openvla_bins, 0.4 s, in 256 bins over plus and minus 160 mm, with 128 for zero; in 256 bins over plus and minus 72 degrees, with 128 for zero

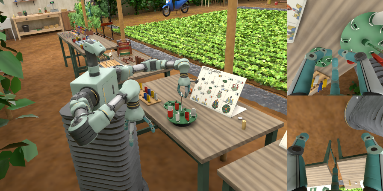R -33 185 1188, 10 90 42, 28 -43 86, 142, tips 0 -82 147, 71 41 147, -71 41 147. L 306 -2 1821, 10 90 42, 14 41 -90, 20, tips 0 18 146, 15 -9 146, -15 -9 147. Base. Camera 942, -9 -90 -42

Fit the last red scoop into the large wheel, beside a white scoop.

128 128 128 128 128 128 255 128 128 128 128 128 128 128 128 128 90 101 190 128 118 124 35 128 128 128 128 128 128 128 128 128 128 128 128
